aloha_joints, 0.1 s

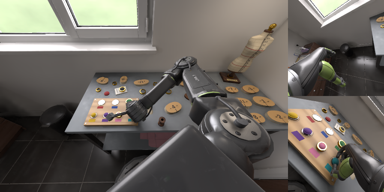R joints 81 42 -107 139 -144 98 -61, 358 -148 20, 0 1 -100, 95 -33 -1, 12, tips 18 27 107, 18 65 108, 7 43 70, -10 40 62, -21 39 56. L joints 114 76 -70 99 88 -98 22, 424 419 361, 0 0 -100, -100 0 0, 96, tips 15 12 123, 21 -106 124, 4 -106 125, -13 -107 122, -28 -104 102. Torso joints 317. Base. Head -35 49. Camera 84 -43 522, 53 -38 -76, -57 -82 0
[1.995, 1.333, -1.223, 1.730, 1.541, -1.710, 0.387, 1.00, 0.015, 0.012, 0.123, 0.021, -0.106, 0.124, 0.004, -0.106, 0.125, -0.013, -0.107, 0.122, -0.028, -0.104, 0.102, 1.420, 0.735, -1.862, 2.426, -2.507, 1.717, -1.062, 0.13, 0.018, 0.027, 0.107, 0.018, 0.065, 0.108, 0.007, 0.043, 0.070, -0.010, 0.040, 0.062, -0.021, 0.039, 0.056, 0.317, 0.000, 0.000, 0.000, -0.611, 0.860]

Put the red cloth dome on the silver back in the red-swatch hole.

[1.995, 1.333, -1.223, 1.730, 1.541, -1.710, 0.387, 1.00, 0.015, 0.012, 0.123, 0.021, -0.106, 0.124, 0.004, -0.106, 0.125, -0.013, -0.107, 0.122, -0.028, -0.104, 0.102, 1.419, 0.735, -1.863, 2.425, -2.508, 1.716, -1.062, 0.00, 0.018, 0.029, 0.105, 0.019, 0.060, 0.107, 0.007, 0.043, 0.067, -0.010, 0.041, 0.059, -0.021, 0.040, 0.054, 0.317, 0.000, 0.000, 0.000, -0.611, 0.860]
